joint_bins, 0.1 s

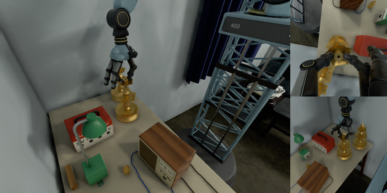R joints 72 61 39 109 -53 35 -5, 523 -366 1033, 2 15 -99, 100 8 3, 25, tips 0 -25 175, 30 94 177, 0 23 178, -30 98 175. Torso joints 815. Camera 862 206 1415, -51 -61 -61, -78 62 4

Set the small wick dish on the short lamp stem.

128 128 128 128 128 128 128 17 128 128 128 128 128 128 128 128 128 128 128 128 128
